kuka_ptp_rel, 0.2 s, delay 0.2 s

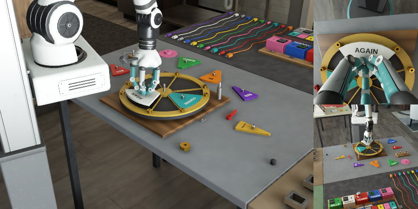R joints -22 27 136 -7 28 -23, 349 102 75, -16 -12 -98, 61 77 -19, 7, tips 0 -13 146, 11 -4 146, 6 8 146, -6 8 146, -11 -4 147. Torso joints 733. Base. Camera -122 -1047 725, 36 79 -50, 91 -42 -2

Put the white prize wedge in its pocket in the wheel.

PTP_REL {A1 -0.02, A2 0.93, A3 -0.24, A4 -0.14, A5 -0.68, A6 0.18}
GRIP(0.0)
